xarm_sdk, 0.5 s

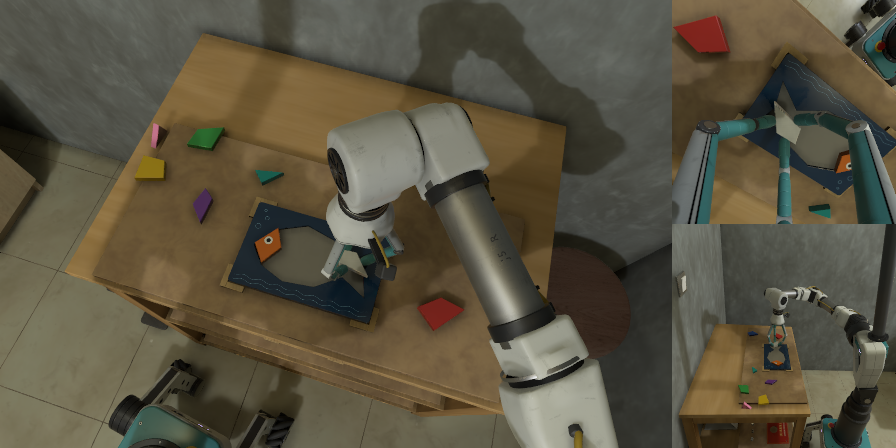R 522 -226 68, 0 0 -100, -27 96 0, 27, tips 0 -19 199, 18 10 199, -17 11 199. Base. Camera 292 -288 734, 37 15 -92, 44 -90 3
arm.set_servo_cartesian([521.8, -225.8, 67.6, 180.0, -0.1, -164.5])
arm.set_gripper_position(132)
arm.move_thumb(0.0, -18.6, 199.4)
arm.move_index(18.4, 10.4, 199.1)
arm.move_middle(-17.3, 10.5, 199.2)
base.move(0.0, 0.0, 0.0)

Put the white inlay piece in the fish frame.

arm.set_servo_cartesian([509.4, -240.2, 51.9, 179.7, -0.1, -184.8])
arm.set_gripper_position(59)
arm.move_thumb(0.0, -15.7, 198.7)
arm.move_index(13.6, 7.7, 197.6)
arm.move_middle(-12.7, 8.9, 198.1)
base.move(-0.1, 0.1, 0.0)
